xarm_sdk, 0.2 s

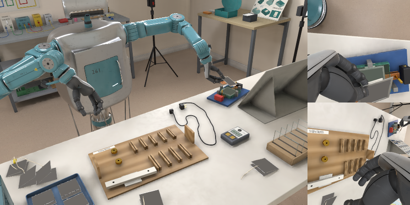R 498 -276 272, 69 -20 -69, -11 92 -37, 40, tips 15 20 124, 24 75 125, 6 75 125. L 468 547 113, 70 54 -47, 37 29 88, 0, tips 15 -39 124, 24 -52 125, 7 -53 125. Base. Camera 1311 -622 785, -68 54 -50, 65 76 -6
right.set_servo_cartesian([498.1, -275.6, 272.2, -151.7, 38.1, -154.8])
right.set_gripper_position(355)
right.move_thumb(15.1, 19.5, 124.5)
right.move_index(23.8, 74.5, 125.5)
right.move_middle(6.5, 74.7, 125.4)
left.set_servo_cartesian([468.2, 547.0, 112.8, 117.9, 0.0, 128.1])
left.set_gripper_position(0)
left.move_thumb(15.3, -39.3, 123.7)
left.move_index(24.0, -51.6, 125.2)
left.move_middle(6.7, -52.5, 124.6)
base.move(0.0, 0.0, 0.0)

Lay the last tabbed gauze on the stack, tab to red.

right.move_thumb(15.3, 19.6, 124.5)
right.move_index(23.8, 73.9, 125.4)
right.move_middle(6.5, 74.1, 125.3)
left.set_servo_cartesian([467.9, 546.7, 109.2, 117.9, 0.7, 128.6])
left.set_gripper_position(5)
left.move_thumb(16.1, -47.8, 120.6)
left.move_index(22.1, -46.2, 123.2)
left.move_middle(6.2, -48.7, 122.7)
base.move(0.1, 0.1, 0.0)
